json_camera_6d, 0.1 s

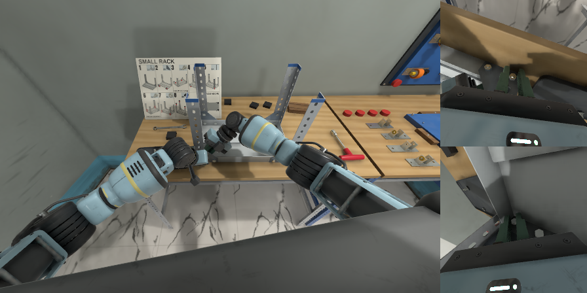R -75 40 701, -68 64 36, 71 46 53, 12. L -81 70 681, 20 25 95, -98 14 17, 18. Base. Head -10 49. Camera 577, 0 -66 -75
{"right": {"position": [-0.075, 0.040, 0.701], "rotation": [-0.166, -0.618, 0.769, 0.714, 0.462, 0.526], "gripper": 0.012}, "left": {"position": [-0.081, 0.070, 0.681], "rotation": [0.089, 0.958, -0.272, -0.976, 0.139, 0.167], "gripper": 0.018}, "base": [0.000, 0.000, 0.000], "head": [-0.172, 0.850]}

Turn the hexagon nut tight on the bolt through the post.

{"right": {"position": [-0.076, 0.040, 0.701], "rotation": [-0.166, -0.618, 0.768, 0.713, 0.463, 0.527], "gripper": 0.000}, "left": {"position": [-0.080, 0.070, 0.681], "rotation": [-0.051, 0.962, -0.267, -0.995, -0.073, -0.074], "gripper": 0.018}, "base": [0.000, 0.000, 0.000], "head": [-0.175, 0.850]}
